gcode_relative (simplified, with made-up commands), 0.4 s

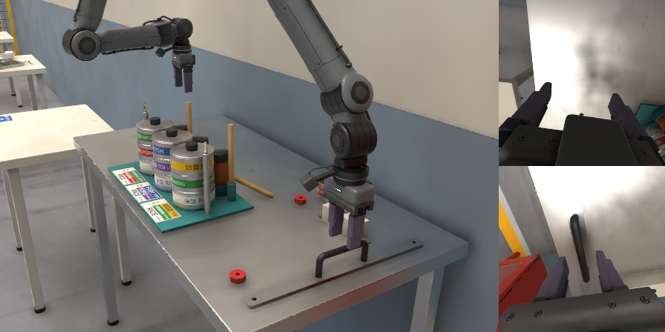R 223 -728 85, 0 0 -100, -4 100 0, 45. L 257 296 179, 0 0 -100, 0 -100 0, 94. Base. Camera -339 -1396 583, 42 82 -38, 89 -46 0

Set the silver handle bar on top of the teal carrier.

T1 G91 G1 X-0.7 Y-0.5 Z-31.7
